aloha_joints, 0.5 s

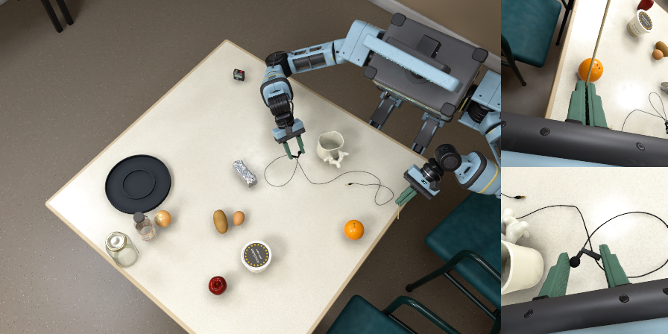R joints 79 57 -29 112 -91 81 -18, 533 -253 69, 25 56 -79, 87 -49 -7, 41. L joints 119 51 -62 125 -118 80 -106, 568 166 192, 68 -28 -68, -8 -95 31, 1. Torso joints 246. Base. Camera 1403 190 1680, -39 -30 -87, -57 82 -3
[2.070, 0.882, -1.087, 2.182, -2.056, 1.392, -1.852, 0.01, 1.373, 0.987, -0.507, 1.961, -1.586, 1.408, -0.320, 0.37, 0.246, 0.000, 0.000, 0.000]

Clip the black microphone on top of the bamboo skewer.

[1.964, 0.855, -1.102, 2.102, -2.276, 1.042, -2.065, 0.00, 1.513, 0.880, -0.560, 1.923, -1.624, 1.496, 0.156, 0.28, 0.246, 0.000, 0.000, 0.000]
